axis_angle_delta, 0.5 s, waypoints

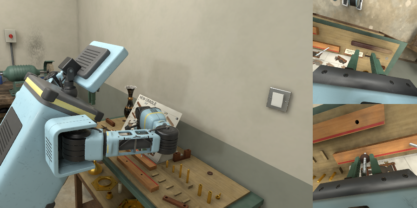R 486 -68 858, 0 -2 -100, 2 100 -2, 27. L 362 301 1039, 0 -1 -100, -1 100 -1, 32. Base. Camera -189 -1001 1487, 60 74 -30, 79 -61 7

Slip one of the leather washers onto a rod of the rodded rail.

right position: 0.0 0.0 -1.0; rotation: 0.57 -0.81 -0.14 0.1; gripper: 2.4
left position: 0.0 0.0 0.0
base: 0.0 0.0 0.0
